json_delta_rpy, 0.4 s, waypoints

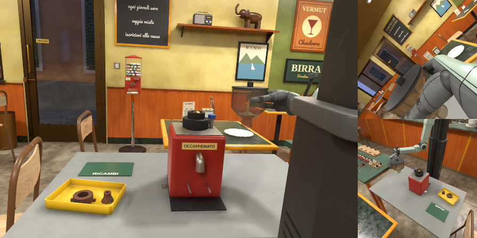R 600 48 322, 8 99 -9, 100 -8 -1, 115, tips 18 -20 145, 27 132 146, 5 127 149, -16 126 145. Camera -325 216 418, 97 11 -21, 12 -99 5

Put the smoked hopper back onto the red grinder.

{"arm": {"position": {"x": -39.8, "y": 59.8, "z": 39.6}, "rotation": {"roll": 0.1, "pitch": -0.5, "yaw": 9.2}, "grip": 0.97, "thumb": {"thumb_x": 2.1, "thumb_y": 22.8, "thumb_z": 6.4}, "index": {"index_x": -0.3, "index_y": -10.2, "index_z": 2.7}, "middle": {"middle_x": 0.0, "middle_y": -4.1, "middle_z": 0.5}, "ring": {"ring_x": 0.9, "ring_y": -1.5, "ring_z": 0.6}}}
